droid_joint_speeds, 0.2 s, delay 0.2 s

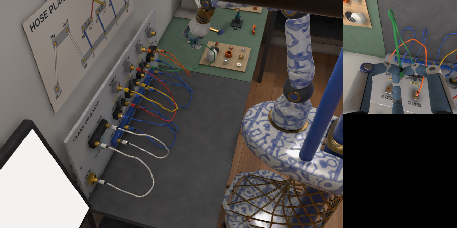R joints -1 9 -6 102 -4 50 -80, 542 -51 1117, 31 -10 -95, 21 98 -3, 6, tips 0 -9 131, 6 12 132, -10 -4 130. Torso joints 552. Base. Camera -54 1099 2029, 36 -59 -72, -86 -52 -1

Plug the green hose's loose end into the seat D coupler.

[-0.11, 0.73, -0.08, -0.89, -0.14, 0.29, 0.54, 0.96, 0.000, 0.006, 0.000, 0.000, 0.000, 0.000, 0.000, 0.000, 0.000, 0.000, 0.000, 0.000, 0.00]
